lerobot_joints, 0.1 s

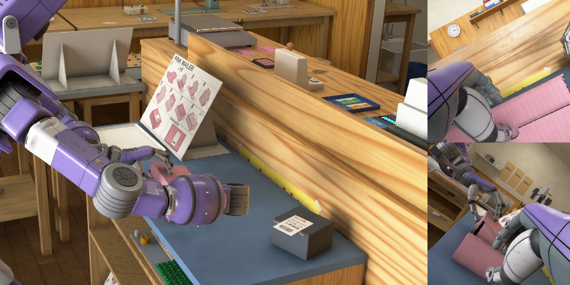R joints 72 50 -53 60 139 -81 -100, 505 -229 884, 2 56 -83, 2 83 56, 28, tips 15 26 124, 21 69 125, 4 69 125, -13 67 122. L joints 68 25 -88 118 -32 -82 93, 476 -45 886, 60 -19 -78, -79 2 -62, 35, tips 15 -25 124, 21 -74 126, 4 -78 125, -13 -83 121. Torso joints 433. Base. Camera -127 -1604 1670, 41 83 -37, 90 -43 3
{"right_j1.pos": 72.0, "right_j2.pos": 49.9, "right_j3.pos": -52.7, "right_j4.pos": 60.1, "right_j5.pos": 138.7, "right_j6.pos": -81.3, "right_j7.pos": -99.9, "right_grip.pos": 29, "right_thumb_x.pos": 15.0, "right_thumb_y.pos": 26.4, "right_thumb_z.pos": 124.4, "right_index_x.pos": 21.1, "right_index_y.pos": 68.6, "right_index_z.pos": 125.2, "right_middle_x.pos": 4.1, "right_middle_y.pos": 69.3, "right_middle_z.pos": 125.3, "right_ring_x.pos": -12.8, "right_ring_y.pos": 67.5, "right_ring_z.pos": 121.6, "left_j1.pos": 67.8, "left_j2.pos": 25.1, "left_j3.pos": -88.3, "left_j4.pos": 117.7, "left_j5.pos": -32.1, "left_j6.pos": -81.7, "left_j7.pos": 92.8, "left_grip.pos": 37, "left_thumb_x.pos": 15.4, "left_thumb_y.pos": -25.2, "left_thumb_z.pos": 123.9, "left_index_x.pos": 21.0, "left_index_y.pos": -73.7, "left_index_z.pos": 125.5, "left_middle_x.pos": 4.3, "left_middle_y.pos": -77.6, "left_middle_z.pos": 125.1, "left_ring_x.pos": -12.6, "left_ring_y.pos": -82.7, "left_ring_z.pos": 121.4, "t1.pos": 432.6, "forward.pos": 0.0, "left.pos": 0.0, "turn_left.pos": 0.0}

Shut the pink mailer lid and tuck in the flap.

{"right_j1.pos": 71.9, "right_j2.pos": 49.8, "right_j3.pos": -52.7, "right_j4.pos": 60.0, "right_j5.pos": 138.7, "right_j6.pos": -81.2, "right_j7.pos": -99.9, "right_grip.pos": 21, "right_thumb_x.pos": 15.5, "right_thumb_y.pos": 34.1, "right_thumb_z.pos": 122.2, "right_index_x.pos": 21.1, "right_index_y.pos": 63.2, "right_index_z.pos": 124.3, "right_middle_x.pos": 4.1, "right_middle_y.pos": 65.7, "right_middle_z.pos": 124.8, "right_ring_x.pos": -12.8, "right_ring_y.pos": 67.5, "right_ring_z.pos": 121.6, "left_j1.pos": 67.8, "left_j2.pos": 25.2, "left_j3.pos": -88.2, "left_j4.pos": 117.6, "left_j5.pos": -32.0, "left_j6.pos": -81.7, "left_j7.pos": 92.9, "left_grip.pos": 22, "left_thumb_x.pos": 15.5, "left_thumb_y.pos": -28.9, "left_thumb_z.pos": 123.3, "left_index_x.pos": 20.4, "left_index_y.pos": -67.1, "left_index_z.pos": 124.6, "left_middle_x.pos": 4.3, "left_middle_y.pos": -76.9, "left_middle_z.pos": 125.1, "left_ring_x.pos": -12.7, "left_ring_y.pos": -82.0, "left_ring_z.pos": 121.4, "t1.pos": 432.6, "forward.pos": 0.0, "left.pos": 0.0, "turn_left.pos": 0.0}
